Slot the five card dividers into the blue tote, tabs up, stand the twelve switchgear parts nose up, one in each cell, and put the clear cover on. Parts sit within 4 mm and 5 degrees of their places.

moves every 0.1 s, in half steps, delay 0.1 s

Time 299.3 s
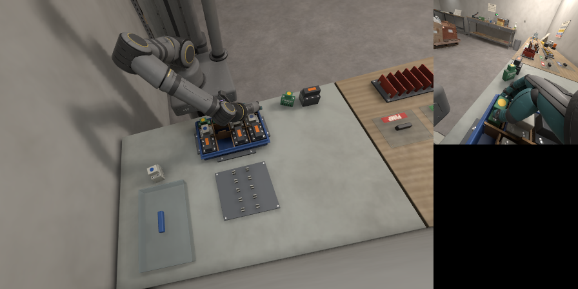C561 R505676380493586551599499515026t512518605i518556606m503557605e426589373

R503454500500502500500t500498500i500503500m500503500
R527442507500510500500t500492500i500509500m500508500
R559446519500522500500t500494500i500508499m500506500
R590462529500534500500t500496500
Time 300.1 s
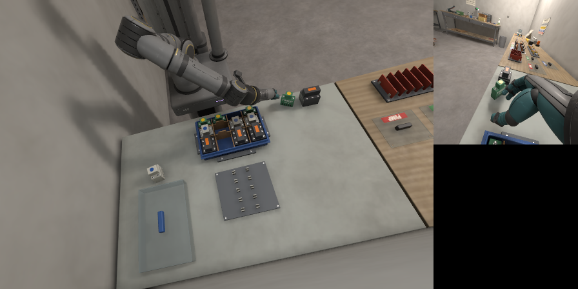C561 R523666386504586551600500492041t512512605i518566605m503566605e433581378

R614504538497546500500
R587520528499536498500
R555536517499524498500
R526534506
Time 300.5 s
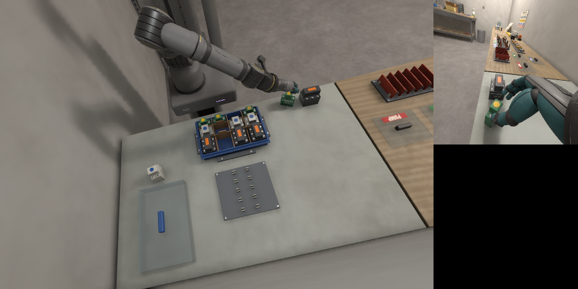C561 R542667393516587547594501467042t512512605i518567605m503566605e447580380

hold
hold
hold
hold
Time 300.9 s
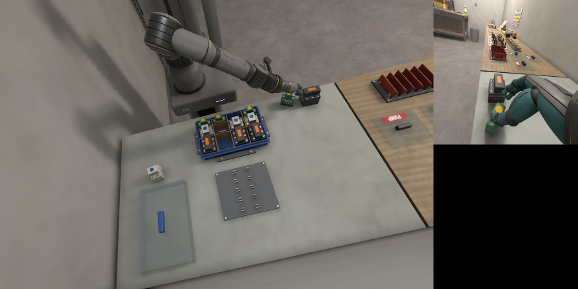C561 R546671393519587546593500462042t512512605i518567605m503566605e451582377

R498512501t500505500i499495500m500495500
R498526501
R498536501t500506500i500495500m500495500
R497536500t500505500i500495500m500495500
R497524500t500505500i500496500m500495500
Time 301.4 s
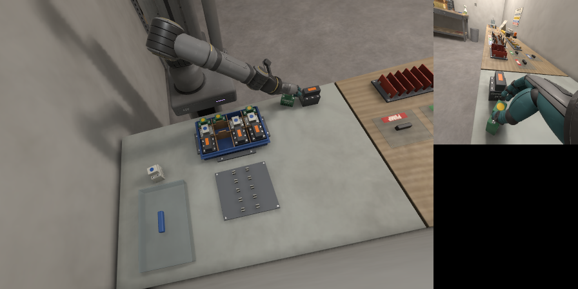C561 R546675394519587546593500462033t512516605i518562605m503562605e452585374

R497512500500502500500t500505500i500496500m500495500
Rt500505500i500496500m500495500
Rt500500499i500496500m500500499
Rt501508498i500497499m500497499
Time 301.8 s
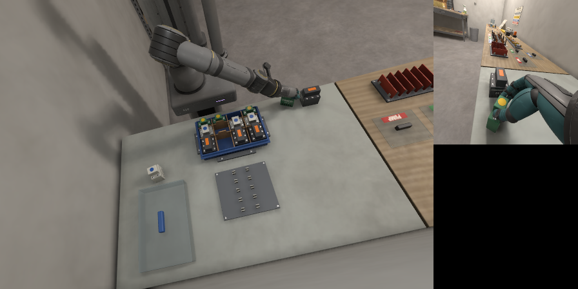C561 R546678394519587546592500462025t513520605i518558605m503557606e452588372

Rt501515496i500493498m500495498
Rt502521494i500490497m500493498
R499496498i499489497
R499482498m501493498
R499462498
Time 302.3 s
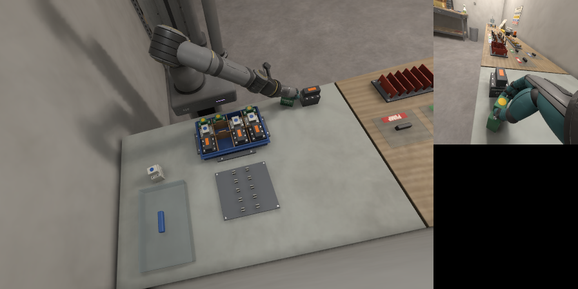C561 R546678394519587546592500461023t513522604i518557605m503557605e452588372

R499432498
R496406498500498500500
R481394494500494500500
R459400488500488500500
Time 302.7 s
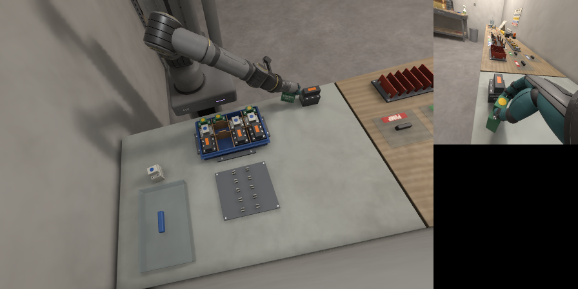C561 R546668394519587546592500462023t513522604i517557605m504557605e450581379

R426430480500480500500
R401464473501472502500
R383488469503466500500
R378498465502464499500e419510504
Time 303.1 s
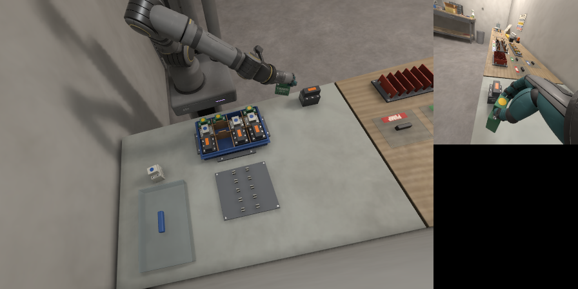C561 R536655391515587547596500470023t513522604i517557605m504557605e439573388

R375500465502464499500e424510508
R375500465500464500500
R376500466501464502500
R376500466501464502500
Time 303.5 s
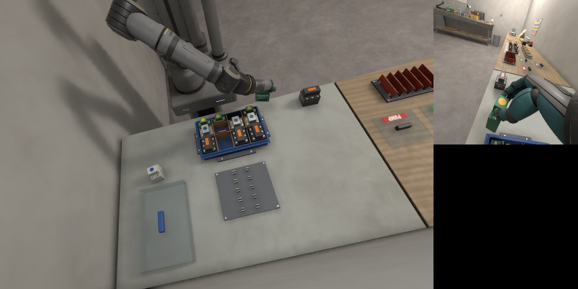C561 R515655385505587549600500490023t513522604i517557605m504557605e426575389

R379502467500464500500
R388506468500466500500
R415520475500474500500
R445532483501484502500
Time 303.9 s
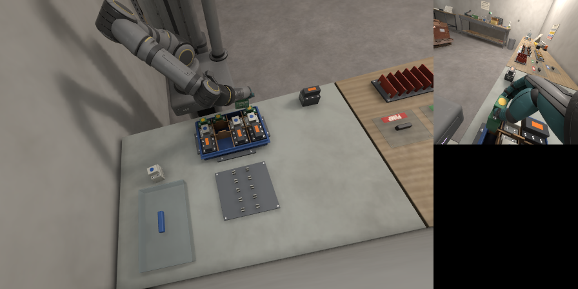C561 R495655380495587549599500510023t513522604i517557605m504557605e417577391

R474530492
R489518495
R497506500500498500500
hold
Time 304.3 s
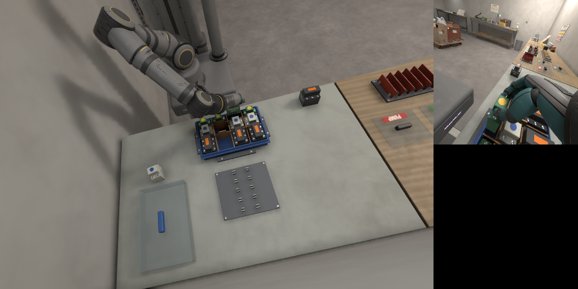C561 R488660378491587549599500517023t513522604i517557605m504557605e415580388

hold
hold
Rt500519494m500492497
hold
hold
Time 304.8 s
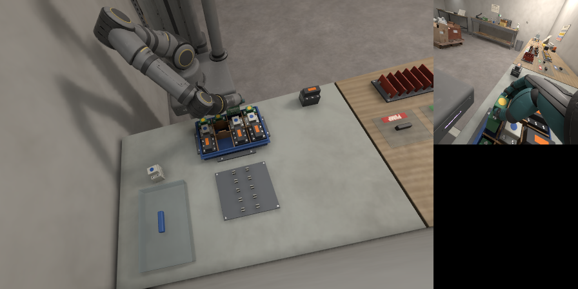C561 R488660378491587549598500518023t513522604i517557605m504557605e415580388

R499512496499498496500
R501528494500498493500
R501548494
R499562496
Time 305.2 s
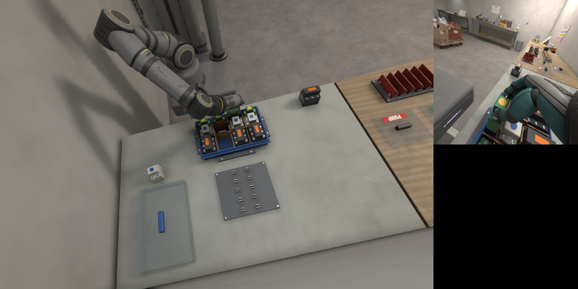C561 R488662377492587549598498518023t512522604i517557605m503557605e414581387

R499564498
R500558500
R500546500
R500536500t502518495
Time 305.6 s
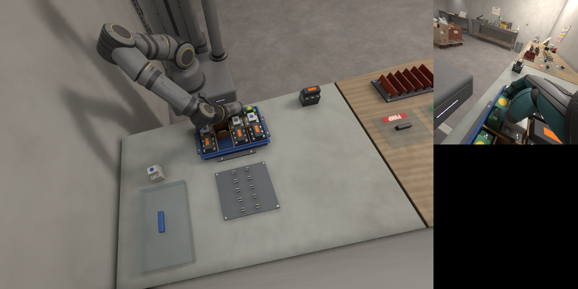C561 R488672377493587549598497518023t512522604i517557605m503557605e414587380

R498522501
hold
hold
R500502500
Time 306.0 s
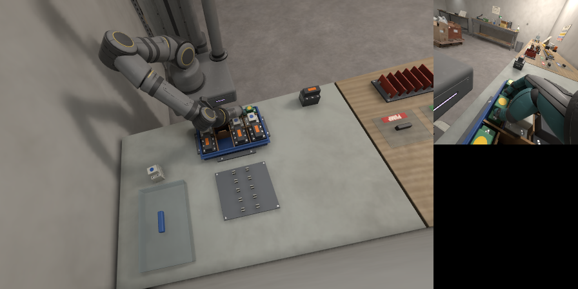C561 R488677377493587549598497518023t513522604i517557605m503557605e414589378

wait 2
Rt500510498i500494499m500496499
R499500498t499500500i500500501m500500501
Rt500499500i500501500m500501500
R500496500t500499500i500502500m500502500
R498478501t500498499i500502499m500502499
R503456500499500498500t500497500i500503500m500503500
R516442495496510498500t500493500i500507500m500507500
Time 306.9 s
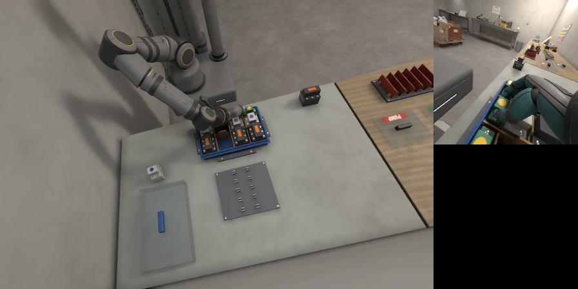C561 R488675377493587549598497518028t513519604i517560605m503559605e414589378

R536442491493520498500i500506500
R553458488490532497500
R567476486489540498500
R572490487488544497500
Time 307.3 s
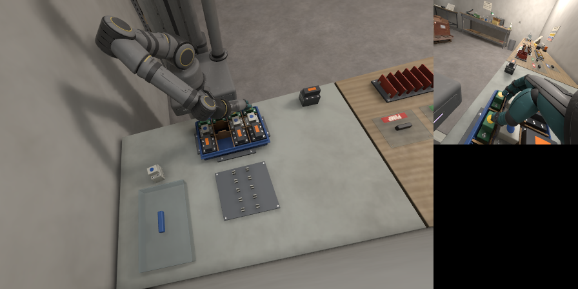C561 R495667376500589545600496507040t513513604i517566605m503566606e414583384

R575496490486544498500
R572498494486544498500
R573500499486544498500
R571500503487544499500
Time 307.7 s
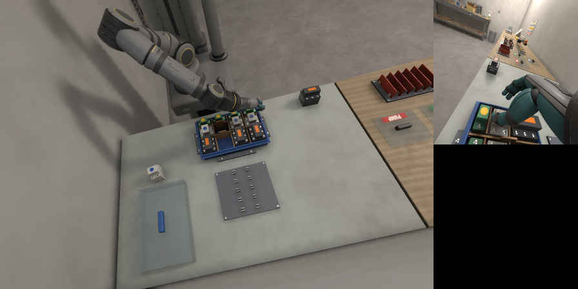C561 R508666374511592537598495481041t513512604i517566605m503566606e418580386

R572500504486544501500
R572498507487544502500
R573498511487544502500
R572500514487544502500
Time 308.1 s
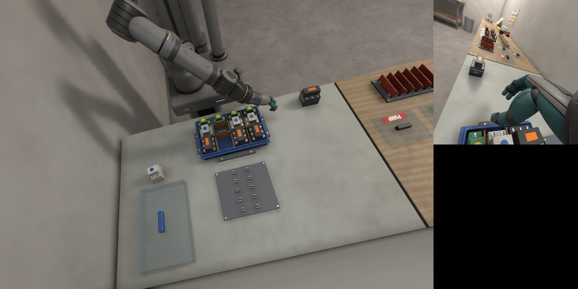C561 R520666375519595526590494458041t513512604i517566605m503566606e427575388

R572500514486544505500
R572500517486544505500e612470569
R572494517485542503500e601480565
R572492521486542505500e584498538
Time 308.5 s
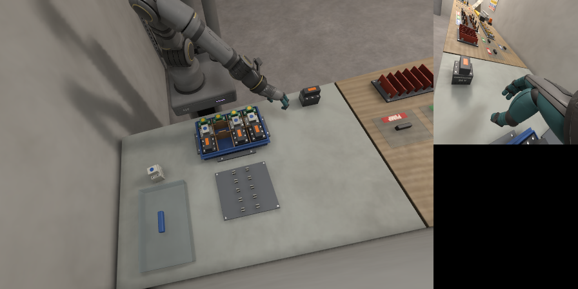C561 R533667377521597514577492436041t513512604i517566605m503566606e445569396

R572494524488542507500e575512507
R571498530489544508500
R569502534490544510500
R569500537491544511500
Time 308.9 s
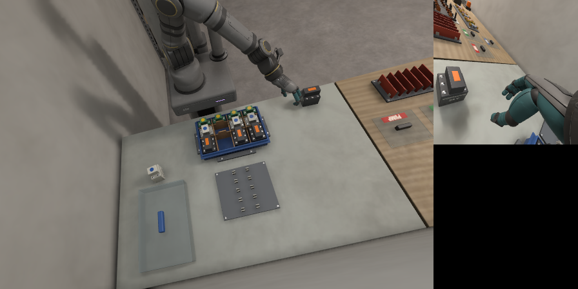C561 R547666381519598500557489418041t513512604i517566605m503566606e461572398

R569500537493544510500
R567500538493544510500
R567500541493544510500
R567502545491544511500
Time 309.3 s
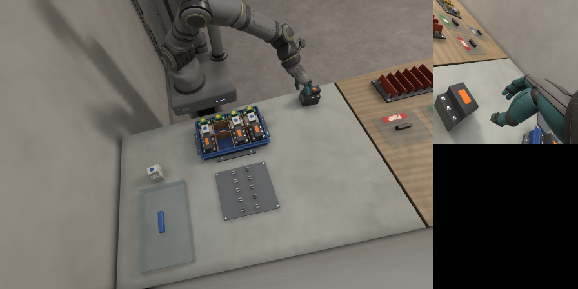C561 R557666386513599493538488408041t513512604i517566605m503566606e473578396

R564506547492542513500
R552516541494534509500
R536526529496526508500
R519522516
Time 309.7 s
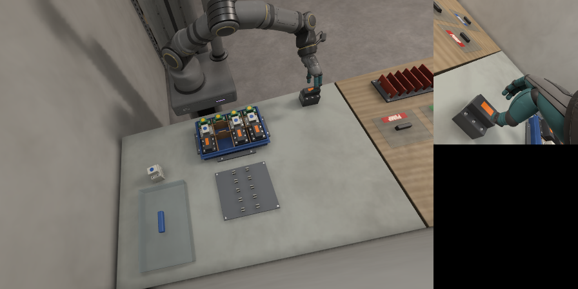C561 R567668394503599487517487402041t513512604i517566605m503566606e490591400

hold
R502502499499502498500
R499500498
hold
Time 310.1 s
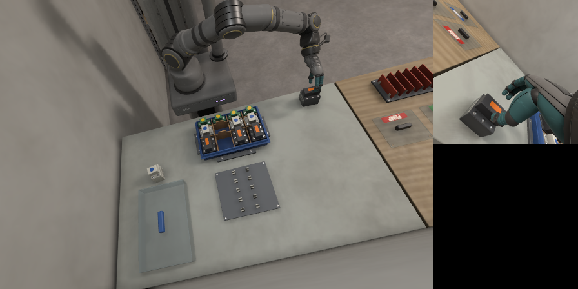C561 R569670395501599486512486402041t513512604i517566605m503566606e494596402

hold
R500498497508500501500
R499498496516500501500
R500498493523500501500
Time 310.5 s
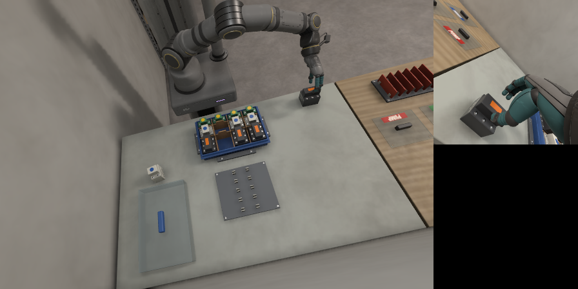C561 R569670395501599488512488402041t513512604i517566605m503566606e494596402

R498498494523500501500
R499498496518500501500
hold
hold
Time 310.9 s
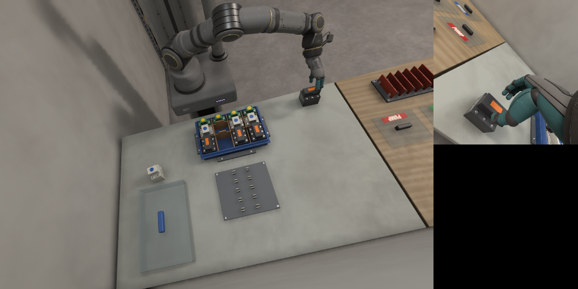C561 R569670395500600500512499401041t513512604i517566605m503566606e493595399

R496498498500500500500
hold
hold
R499498498
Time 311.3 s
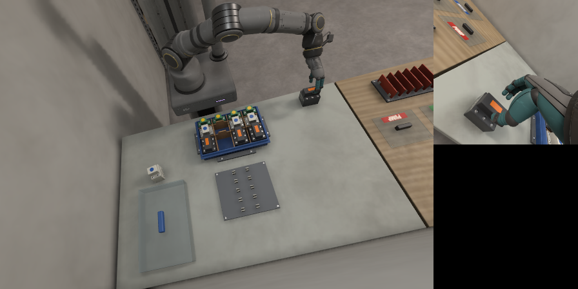C561 R569670395500600500512500401041t513512604i517566605m503566606e492595399

hold
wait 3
R497514500t500506500i500495500m500494500
R497526500
R497536500t500506500
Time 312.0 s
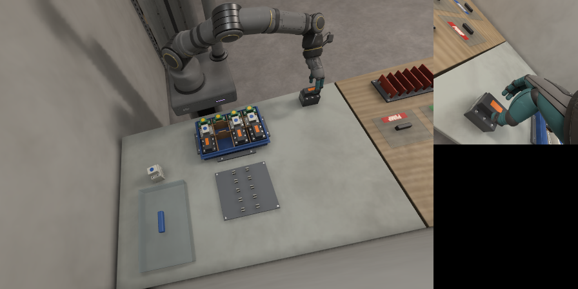C561 R569671395500600500512500401036t513515605i517564605m503563606e493596399

R497534500t500505500i500495500m500494500
R497524500t500504500i500495500m500494500
Rt500504500m500494500
Rt500499500i500495500m500500499
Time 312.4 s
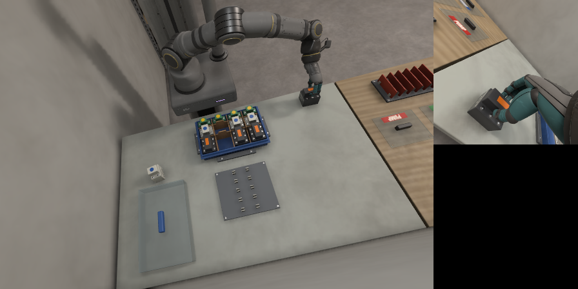C561 R569677395500600500512500401026t513519605i517558605m503558606e494598398

Rt500504499i500498500m500498499
Rt501512497i500494498m500495498
Rt502519495i500491497m500493498
Rt502520495i500489497m500493498
R499496498i500489497m500492498
R499482498
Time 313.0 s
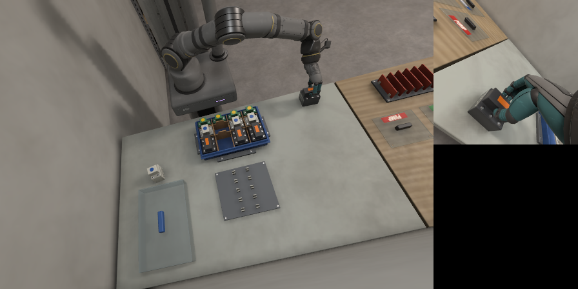C561 R569677395500600500512500401023t513521604i518556605m503557605e494598398

R499460498t501519494
R498426497
R492400496500502500500
R474390484500512500500
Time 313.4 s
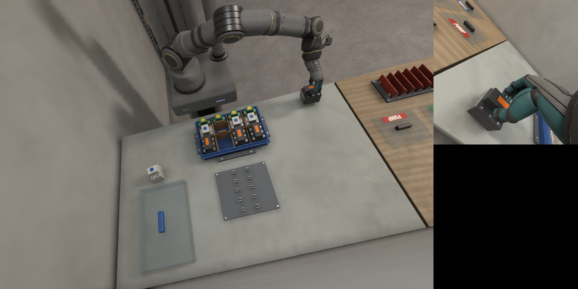C561 R569672395500600500512500401023t513521605i518556605m503557606e493596399

R450398475500522500500
R426430463500534500500
R411462456500542500500
R402486450500546500500
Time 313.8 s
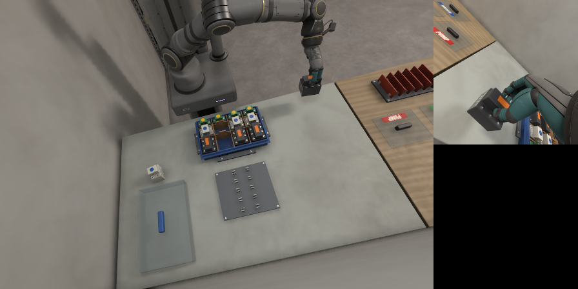C561 R562656392501600500502500400023t513521604i518556605m503557606e485587398

R398496448501548502500
R397498446501548502500
R396498449501548502500
R396498449498548501500
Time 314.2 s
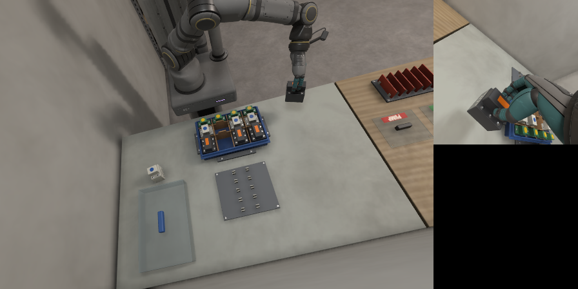C561 R546654384501600500475500403023t513521604i518556605m503557606e477581396

R396498449498550501500
R398498448500550500500
R398498448501548502500
R398498448501548502500
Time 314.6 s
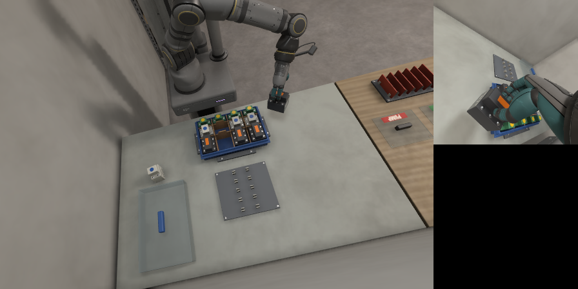C561 R529654375501600500449500414023t513521604i518556605m503557606e468575396

R398498448501548502500
R398498448500548500500
R398498448500548500500
R398496448498548501500
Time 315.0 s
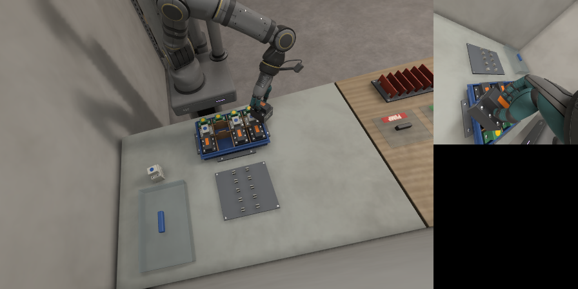C561 R513654366500600500428501431023t513521604i518556605m503557606e460572398

R398496448501548502500
R396496449501548502500
R399498450500548500500
R400500451498546501500
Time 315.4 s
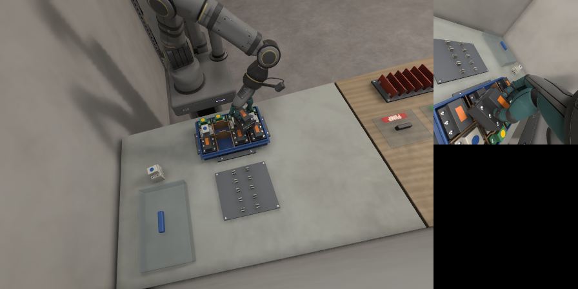C561 R496654358500600500411500454023t513521604i518556605m503557606e454569400

R406504452498544501500
R427518464500534500500
R451530476500522500500
R475528489
